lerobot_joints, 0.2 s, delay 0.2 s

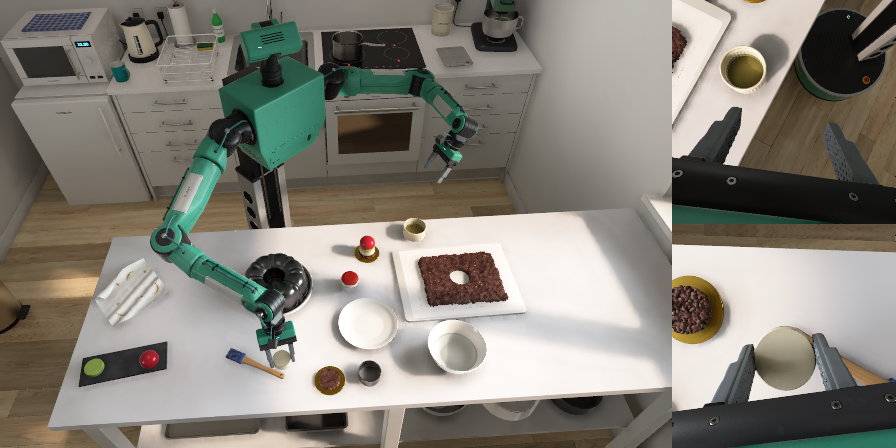R joints 52 61 -61 81 59 -69 49, 664 -541 87, 30 -15 -94, -48 -88 -1, 55. L joints 63 63 -62 96 108 -91 -82, 548 334 221, -19 -46 -87, -92 40 -1, 80. Torso joints 795. Base. Camera 1311 -909 1443, -50 47 -73, 71 71 -2
{"right_j1.pos": 52.2, "right_j2.pos": 61.3, "right_j3.pos": -60.5, "right_j4.pos": 81.2, "right_j5.pos": 59.3, "right_j6.pos": -68.8, "right_j7.pos": 48.5, "right_grip.pos": 50, "left_j1.pos": 63.3, "left_j2.pos": 62.6, "left_j3.pos": -61.8, "left_j4.pos": 95.9, "left_j5.pos": 108.0, "left_j6.pos": -90.7, "left_j7.pos": -82.3, "left_grip.pos": 73, "t1.pos": 795.3, "forward.pos": 0.0, "left.pos": 0.0, "turn_left.pos": 0.0}

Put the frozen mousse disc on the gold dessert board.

{"right_j1.pos": 57.6, "right_j2.pos": 49.0, "right_j3.pos": -61.1, "right_j4.pos": 70.4, "right_j5.pos": 57.2, "right_j6.pos": -70.1, "right_j7.pos": 40.3, "right_grip.pos": 48, "left_j1.pos": 63.2, "left_j2.pos": 62.7, "left_j3.pos": -61.8, "left_j4.pos": 96.0, "left_j5.pos": 108.1, "left_j6.pos": -90.7, "left_j7.pos": -82.3, "left_grip.pos": 73, "t1.pos": 795.4, "forward.pos": 0.0, "left.pos": -0.1, "turn_left.pos": 0.0}
